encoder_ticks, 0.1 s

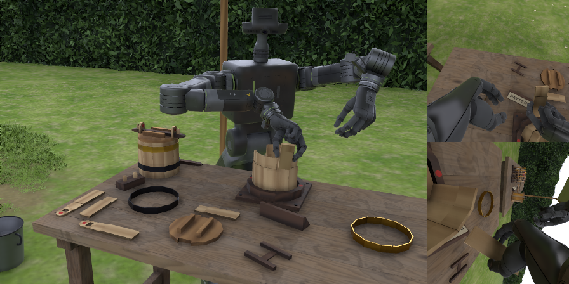R joints 94 48 -93 125 34 -70 11, 518 -161 208, 63 -46 -62, 53 84 -8, 38, tips 15 19 124, 24 72 125, 6 73 125, -10 43 56, -22 41 51. L joints 107 2 -90 31 117 -81 29, 604 -37 309, -49 -37 -79, -87 28 41, 21, tips 15 -29 125, 24 -65 125, 6 -65 126, -10 -40 66, -21 -39 60. Torso joints 280. Base. Camera 1555 -809 638, -89 34 -31, 36 93 0
3120,2593,989,3472,2435,1249,2172,38,15,19,124,24,72,125,6,73,125,-10,43,56,-22,41,51,3261,2065,1023,2406,3375,1128,2376,21,15,-29,125,24,-65,125,6,-65,126,-10,-40,66,-21,-39,60,280,0,0,2048

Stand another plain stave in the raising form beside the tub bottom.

3140,2526,982,3439,2462,1268,2085,23,16,30,123,23,67,124,7,68,123,-11,42,56,-21,41,52,3253,2043,1031,2362,3383,1114,2360,21,15,-29,125,24,-65,125,6,-65,126,-10,-40,66,-21,-39,59,280,0,0,2048
